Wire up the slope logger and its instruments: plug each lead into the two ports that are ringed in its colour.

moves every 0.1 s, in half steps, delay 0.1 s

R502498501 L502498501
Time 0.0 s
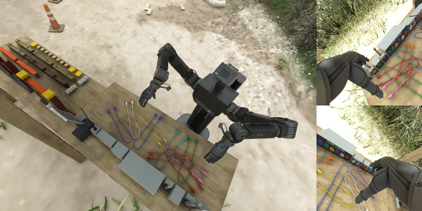C558 R503704381500600500428500431081t513490603i518589604m503590605r489590602l476588586e531677471 L593708305500600500572500569081t513510603i518411604m503410605r489410602l476412586e685672330

Lm500501500
Li498500500m500516499r500509501l500502501
Li496500500m500537488r500536496l502520506
Li496500500m501547468r502553473l505545497
Li497500500m502535463r502543457l506551473
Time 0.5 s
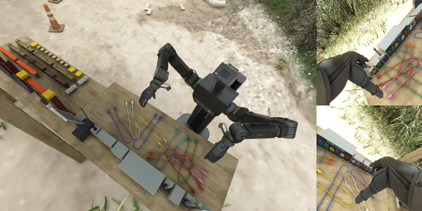C558 R503704381500600500428500431081t513490603i518589604m503590605r489590602l476588586e531677471 L593708305500600500572500569068t513510603i514411604m504449592r489448596l478436591e685672330

Lm501515474r502519463l503531461
Ll501510471
Lm500501495l500500487
Lm500500496r500500496l501500495
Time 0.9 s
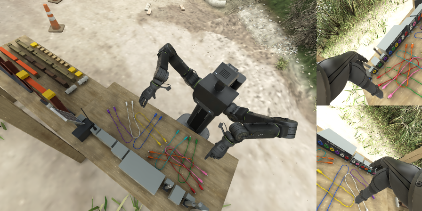C558 R503704381500600500428500431081t513490603i518589604m503590605r489590602l476588586e531677471 L593708305500600500572500569061t513511603i513411604m505464565r491467559l482468553e685672330

Rm500499500
Ri498500500m500484499r500491501l500498501
Ri496500500m500463488r500464495l502480506
Ri496500500m501453468r502447473l505455497
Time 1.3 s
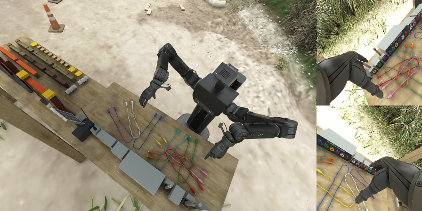C558 R503704381500600500428500431078t513490603i516589604m503571603r489575603l477582589e531677471 L593708305500600500572500569061t513511603i513411604m505463563r491467556l482468550e685672330

Ri497500500m502465463r502458456l506449473
Rm501485474r502481463l503469461
Rl501490471
Rm500499495l500500487
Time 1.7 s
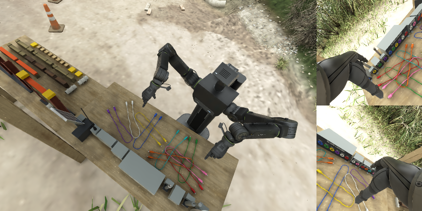C558 R503704381500600500428500431061t513489603i513589604m505537567r491533559l482532555e531677471 L593708305500600500572500569061t513511603i513411604m505463563r491467556l482468550e685672330

Rm500500496r500500496l501500495
R503496503 L503496503
R503484503r500500498e498484499 L503484503e498484499
R502466501e498468499 L502466501e498466499
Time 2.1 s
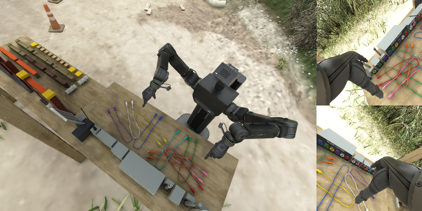C558 R503704381500600500428500431061t513489603i513589604m505537563r491533556l482532550e531676471 L593708305500600500572500569061t513511603i513411604m505463563r491467556l482468550e685671330

R502448501e500450497 L502448501e497450500
R502434501e501442496 L502434501e496442502
R503430503e501440496 L502430501e496440502
R502434501e500440497 L502434501e497440500
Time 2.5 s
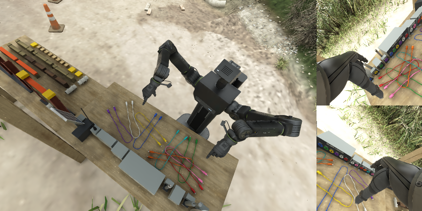C558 R503695381500600500428500431061t513489603i513589604m505537563r491533556l482532550e531668470 L593699305500600500572500569061t513511603i513411604m505463563r491467556l482468550e685663330

R502438501e500440497 L502438501e498440499
R502440501e498440499 L502442501e498440499
R502440501e498440499 L503440503e498440499
R503440503e498440499 L503440503e498440499
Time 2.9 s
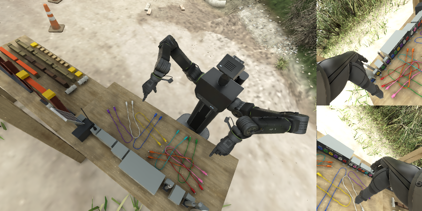C558 R503685381500600500428500431061t513489603i513589604m505537563r491533556l482532550e531659470 L593689305500600500572500569061t513511603i513411604m505463563r491467556l482468550e685654330

R503444503e498442499 L503444503e498440499
R502454501e499446502 L502454501e500444497
R500470503 L502470501
hold
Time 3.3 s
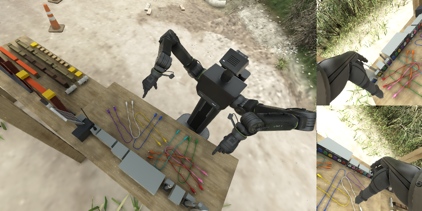C558 R503678381500600500428500431061t513489603i513589604m505537563r491533556l482532550e531650471 L593681305500600500572500569061t513511603i513411604m505463563r491467556l482468550e685645330

hold
hold
hold
R506500500497500497500
R512510495491504486500
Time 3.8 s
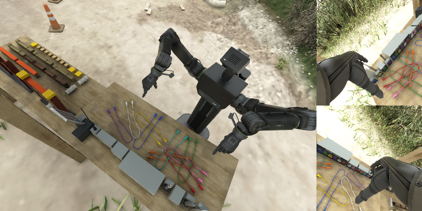C558 R503677381500600500428500431061t513489603i513589604m505537563r491533556l482532550e531650471 L593681305500600500572500569061t513511603i513411604m505463563r491467556l482468550e685644330

R526526485481508467500
R542540476468516443500e478532513
R557550468456526414500e472546520
R570548462445538386500e465562531
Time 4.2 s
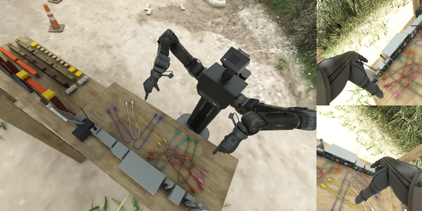C558 R509682377525596485424510435061t513489603i513589604m505537563r491533556l482532550e528654473 L593681304500600500572500569061t513511603i513411604m505463563r491467556l482468550e685644330

R572536462440552358500e462578538
R564514466440568328500e462594549
R539494476445584301500e467606556
R499480492453596274500e476618567
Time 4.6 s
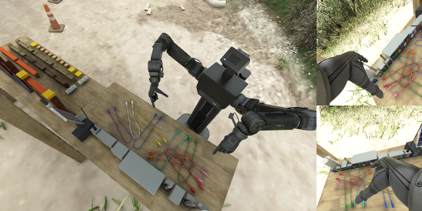C558 R521685370574539445433555450061t513489603i513589604m505537563r491533556l482532550e522667479 L593681305500600500572500569061t513511603i513411604m505463563r491467556l482468550e685644330

R449482514462602250500e490622576
R397506540472604230500
R356550568480604215500
R340606599484602208500
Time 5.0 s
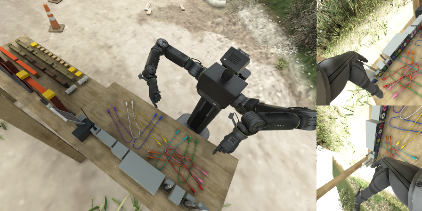C558 R508681372514450415521586453061t513489603i513589604m505537563r491533556l482532550e521685492 L593681305500600500572500569061t513511603i513411604m505463563r491467556l482468550e685644330

R349664628483600205500
R386708647481598211500
R433728654479598222500
R480720645480600245500
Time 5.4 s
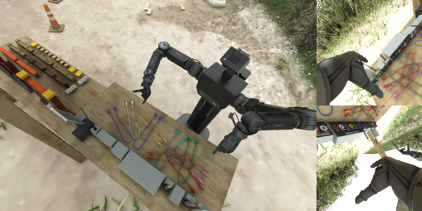C558 R483711393421510440560495420061t513489603i513589604m505537563r491533556l482532550e531700507 L593681305500600500572500569061t513511603i513411604m505463563r491467556l482468550e685644330

R522694627488600270500
R556662609495596295500r500501500e539510534 L503500500
R579630592502588321500e532498528
R591600579506576349500e526490522
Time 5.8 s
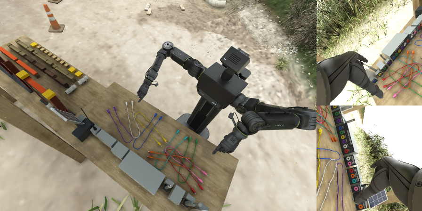C558 R489743413462589473478463410061t513489603i513589604m505537563r492534556l482532550e539704514 L593681305500600500572500569061t513511603i513411604m505463563r491467556l482468550e685644330

R590570565511564377500e519496514
R579546550510550406500e515496510
R559526533510534434500
R537512519506520463500
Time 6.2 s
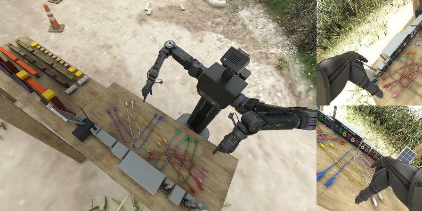C558 R503753423512598482438494422061t513489603i513589604m505537563r492534556l482532550e542703517 L593681305500600500572500569061t513511603i513411604m505463563r491467556l482468550e685644330

R519504509503508481500
hold
hold
hold
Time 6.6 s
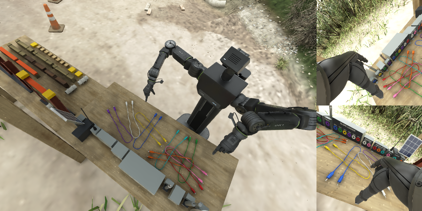C558 R505753424520596483434500424061t513489603i513589604m505537563r492534556l482532550e543703517 L593681305500600500572500569061t513511603i513411604m505463563r491467556l482468550e685644330

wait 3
R503498500
hold
hold
L513520498502500501500t500495501i500505501
L524544497503502503500t500491500i500510499
L538576493506502505500t500489495i500513493
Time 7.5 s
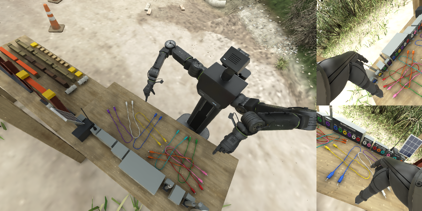C558 R505753424520597483435500424061t513489603i513589604m505537563r492534556l482532550e543703517 L594683305500600501572499569053t513506604i513417605m505463563r491467556l482468550e686645329

L550598491506504508500t500487489i500513487
L559612487508504509500t500488488i500510489
L561620487511504509500t501488491i501510494
L560622489511504509500t501489495i501510498
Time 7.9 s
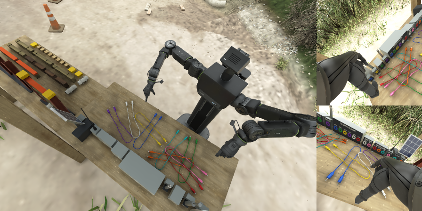C558 R505753424520597483435500424061t513489603i513589604m505537563r492534556l482532550e543703517 L602699303495600505573500568029t513489592i513433592m505463563r491467556l482468550e697658325

L559622490509504508500t501491498i501505499
R502498501 L555612492509504508500t500496500i500504500
L549604492508504507500t500499500i500502500e546698474
L544598495508506507500e524756481
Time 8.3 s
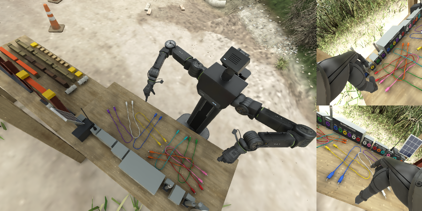C558 R505753424520597483435500424061t513489603i513589604m505537563r492534556l482532550e543703517 L609716301491599510575500567018t514482591i514440591m505463563r491467556l482468550e705674321

L545606494508506507500t500499500e508772507
L553614491509504505500t500497499i501505499m500500499r500499499e511732542
L561622487509502505500t500499500i500501500m501500500e532664573
L564618490509502505500i500499500e547598583
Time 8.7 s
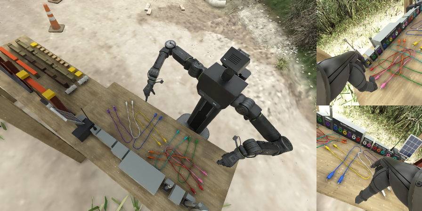C558 R505753424520597483435500424061t513489603i513589604m505537563r492534556l482532550e543703517 L617735300486598515577501564014t514480590i514443591m505464562r491466555l482468550e709720323

L559604490507502504500e548558576
L549586492505502504500e536540563
L536564492505500504500
L524546494m499500500
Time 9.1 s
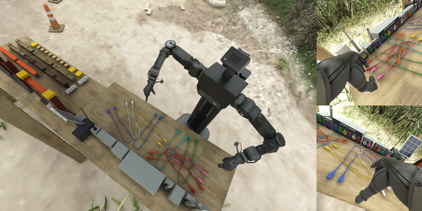C558 R506753424520597483435500424061t513489603i513589604m505537563r492534556l482532550e543703517 L625750299484597519578501563016t514481590i514441591m506464562r492466555l482468550e716729335

L514526496
L508512499501500498500
hold
hold
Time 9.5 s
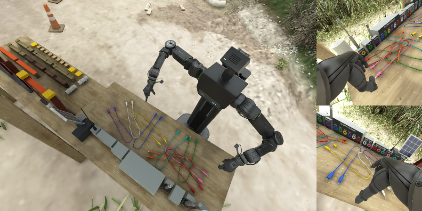C558 R505753424520597483435500424061t513489603i513589604m505537563r492534556l482532550e543703517 L626753298483597520578500563016t514481590i514441591m505464562r492466555l482468550e716731337

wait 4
L503498503
hold
hold
L502498501
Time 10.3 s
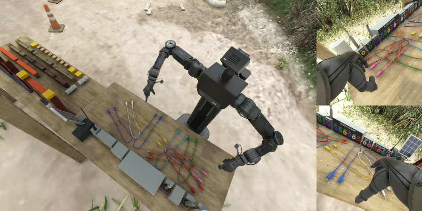C558 R505753424520597483435500424061t513489603i513589604m505537563r492534556l482532550e543703517 L627753298484597520578500563016t514481590i514441591m505464562r492466555l482468550e716731337

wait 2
B500499500
B501494502
B504486504
B506477506
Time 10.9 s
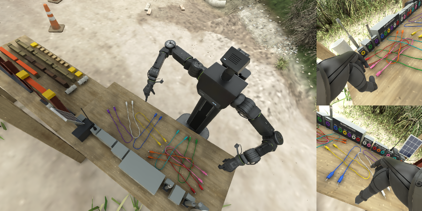C558 R504753424519597483435500424061t513489603i513589604m505537563r492534556l482532550e540703518 L626753299483596520577500563016t514481590i514441591m505464562r492466555l482468550e715731339

B508468508
B510460511
B512453513
B514448514
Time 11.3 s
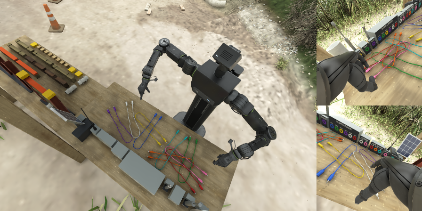C558 R490753429520597484437500422061t513489603i513589604m505537563r492534556l482532550e524703524 L615753308483597520576500566016t514481590i514441591m505464562r492466555l482468550e704731349

B515442515
B517437517
B517434518
B518431519
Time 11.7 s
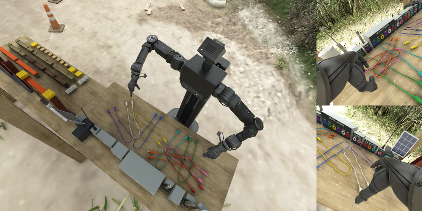C558 R468753435521597485441500419061t513489603i513589604m505537563r492534556l482532550e497703531 L599753320482597519572500569016t514481590i514441591m505464562r492466555l482468550e685731366

B518430519
B519429519
B519431519
B518432519
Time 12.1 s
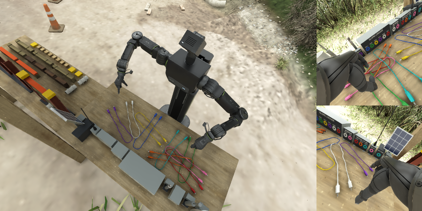C558 R442753442522597486446500416061t513489603i513589604m505537563r492534556l482532550e466703539 L579753334481597518568500573016t514481590i514441591m505464562r492466555l482468550e662731384

B517435518
B516439516
B514445515
B513451513
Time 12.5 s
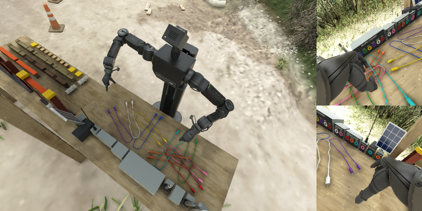C558 R418753446523596487450500414061t513489603i513589604m505537563r492534556l482532550e438703544 L560753345481597517565500576016t514481590i514441591m505464562r492466555l482468550e642731399

B511457512
B509464509
B507472508
B505481505
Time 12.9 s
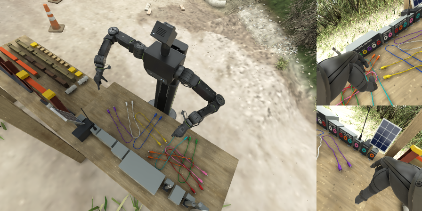C558 R404753448523596487452500412061t513489603i513589604m505537563r492534556l482532550e421703547 L549753351480597516563500578016t514481590i514441591m505464562r492466555l482468550e629731408

B503490503
hold
hold
hold
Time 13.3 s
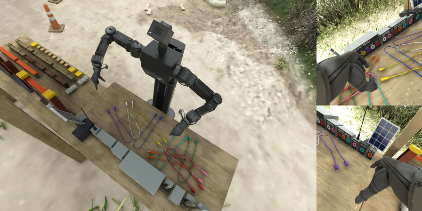C558 R402753448523597488453500412061t513489603i513589604m505537563r492534556l482532550e418703547 L548753352480597516562500578016t514481590i514441591m505464562r492466555l482468550e627731409

hold
hold
L477504512500502500500
L455510522
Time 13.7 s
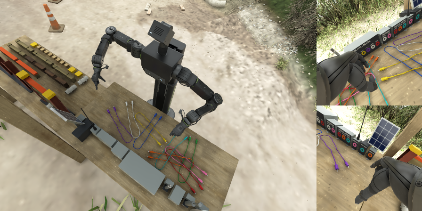C558 R402753448523597488453500412061t513489603i513589604m505537563r492534556l482532550e418703547 L547753352480597516562500578016t514481590i514441591m505464562r492466555l482468550e627730409

L421516533502506501500
L397522543500508503500
L380526550502508504500e466458415
L376528554502508504500e443498419
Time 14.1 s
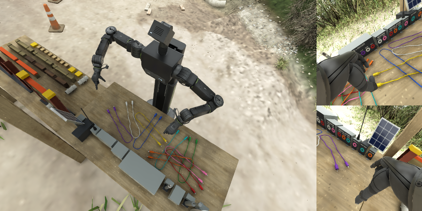C558 R402753448523597488453500412061t513489603i513589604m505537563r492534556l482532550e418703547 L533756358480596517565500576016t514481590i514441591m505464562r492466555l482468550e625725399

L376528554502508504500e416558435
L373526554502508504500e394600451
L369524556502510504500e383596452
L368524558500510503500e379570448
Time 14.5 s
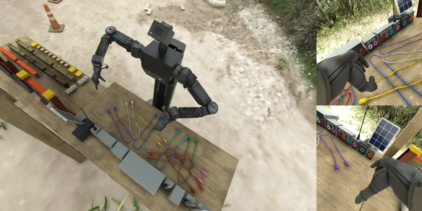C558 R402753448523597488453500412061t513489603i513589604m505537563r492534556l482532550e418703547 L513761365479596520568500573016t514481590i514441591m505464562r492466555l482468550e611736390

L368524558500510503500e380546446
L369526556500510503500e379534450
L369526556502510501500e377530459
L371526555503508503500e374522465
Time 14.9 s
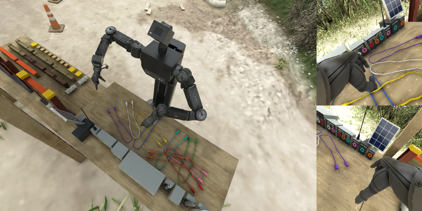C558 R402753448523597488453500412061t513489603i513589604m505537563r492534556l482532550e418703547 L492766374480596521572500570016t514481590i514441591m505464562r492466555l482468550e592743381

L372526556503508503500e374526478
L372526556502508504500e372530492
L372528556500510503500
L371528555500510503500
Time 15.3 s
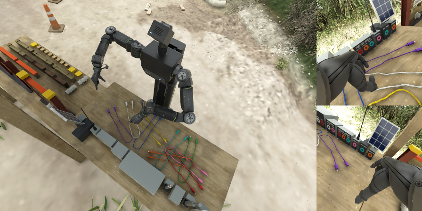C558 R402753448523597488453500412061t513489603i513589604m505537563r492534556l482532550e419703547 L472770382480595523575499566016t514481590i514441591m505464562r492466555l482468550e572747379

L373528554500508503500
L373526554502508504500
L373526554502508504500
L373526554503508503500
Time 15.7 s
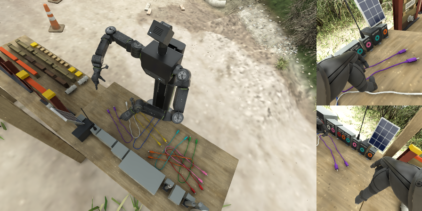C558 R402753448523597488453500412061t513489603i513589604m505537563r492534556l482532550e419703547 L451774390481595525578500563016t514481590i514441591m505464562r492466555l482468550e552751383

L372528553503508503500
L375528553503508503500e384490545
L387524548502508504500
L406520541
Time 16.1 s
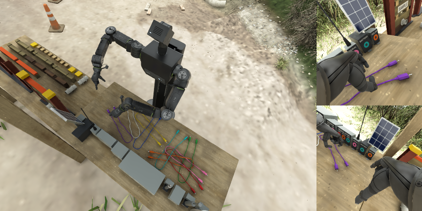C558 R402753448523597488453500412061t513489603i513589604m505537563r492534556l482532550e419703547 L431779398481594527581499559016t514481590i514441591m505464562r492466555l482468550e533750389

L430514532500504503500
L449510525e450482521
L468506515e468482509
hold
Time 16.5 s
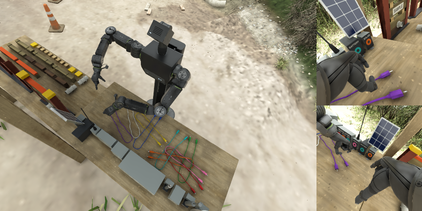C558 R402753448523597488453500412061t513489603i513589604m505537563r492534556l482532550e419703547 L421781402481594528582500557016t514481590i514441591m505464562r492466555l482468550e524748393

hold
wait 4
L504498501
L506498500
hold
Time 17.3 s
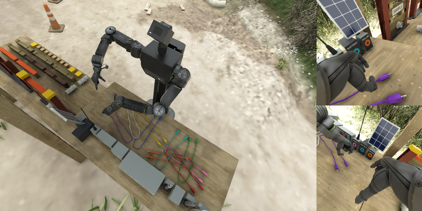C558 R402753448523597488453500412061t513489603i513589604m505537563r492534556l482532550e419703547 L420781403481594528582500557016t514481590i514441591m505464562r492466555l482468550e523747393

hold
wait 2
L498506509502502501500t500503500i500497500
L493514518e489494504
L488530529e482488503
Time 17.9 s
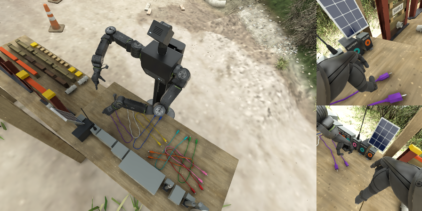C558 R402753448523597488453500412061t513489603i513589604m505537563r492534556l482532550e419703547 L420782403481594528582500557018t514482590i514439591m505464562r492466555l482468550e523747394

L484544534500502500500e476482503
L488548529e479484503
L494544516e485488503
L499534507e492490501
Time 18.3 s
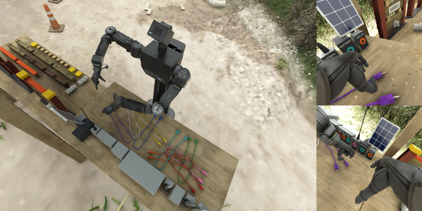C558 R402753448523597488453500412061t513489603i513589604m505537563r492534556l482532550e419703547 L418788408481594528583500556020t514483590i514438591m505464562r492466555l482468550e520745394

L503526503e494492498
hold
hold
hold
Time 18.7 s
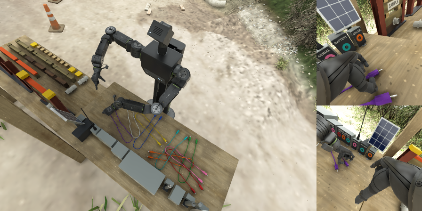C558 R402753448523597488453500412061t513489603i513589604m505537563r492534556l482532550e419703547 L418793408481594528583500556020t514483590i514438591m505464562r492466555l482468550e520744393

hold
L503500500
L502502501
L502504501e496492499
L502506501e494488495
L503506500e495486493
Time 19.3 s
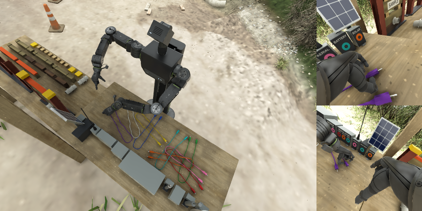C558 R402753448523597488453500412061t513489603i513589604m505537563r492534556l482532550e419703547 L417793408481594529583500556020t514483590i514438591m505464562r492466555l482468550e519743393

L503508500e497492497
L503508500e497496500
L503508500
L503508500
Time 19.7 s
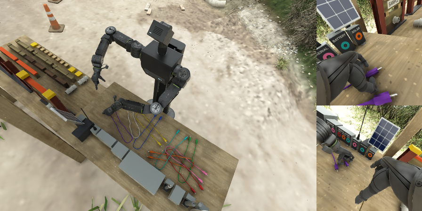C558 R402753448523597488453500412061t513489603i513589604m505537563r492534556l482532550e419703547 L417795408481594528583500556020t514483590i514438591m505464562r492466555l482468550e519742393

L503508500
L502508501
L502508501
L502506501
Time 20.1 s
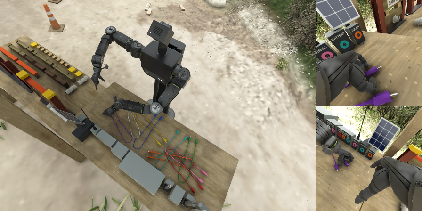C558 R402753448523597488453500412061t513489603i513589604m505537563r492534556l482532550e419703547 L417796408481594529583500556020t514483590i514438591m505464562r492466555l482468550e519743393

L504504501
hold
L503498500i499500500
hold
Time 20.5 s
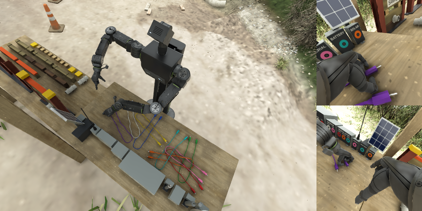C558 R402753448523597488453500412061t513489603i513589604m505537563r492534556l482532550e419703547 L417797408481594528583500556020t514483590i514438591m505464562r492466555l482468550e519743393

Lt499501501i499500501
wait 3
L504500501i499499500
L506500500499502502500t500497500i500503500
Lt501495500i501505500
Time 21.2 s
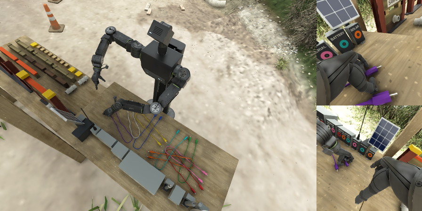C558 R402753448523597488453500412061t513489603i513589604m505537563r492534556l482532550e419703547 L417797408481594528583500556020t514483591i514438592m505464562r492466555l482468550e519743393

hold
Li500505500
Lt500498500i500505500
Lt500498500i501505500
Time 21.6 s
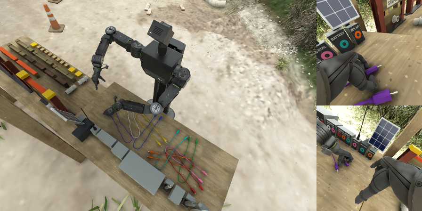C558 R402753448523597488453500412061t513489603i513589604m505537563r492534556l482532550e419703547 L418797408481594528583500555013t515479591i514444592m505464562r492466555l482468550e519743393

Lt500497500i501505500
Lt500497500i501505500
Lt500496500i500505500
Lt500496500i500505500
